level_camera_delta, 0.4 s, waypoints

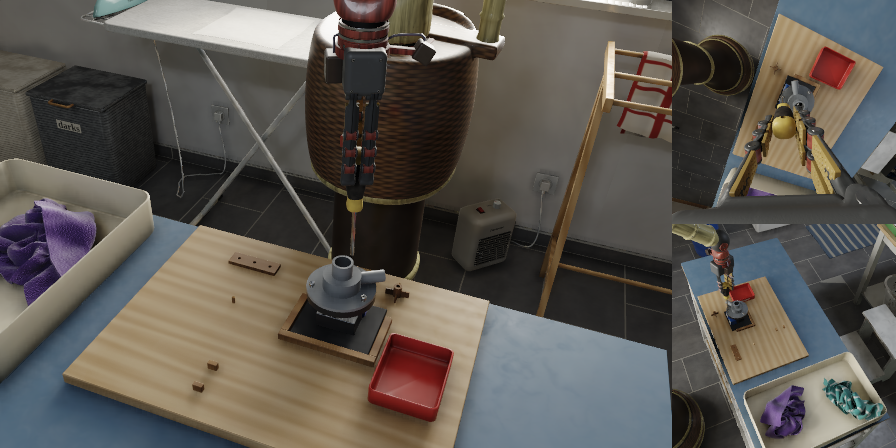R 48 466 788, 1 100 -2, 9 -2 -100, 31. Camera 759, 2 59 81, 100 -4 0

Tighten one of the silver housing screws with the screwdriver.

R502500496500388500469
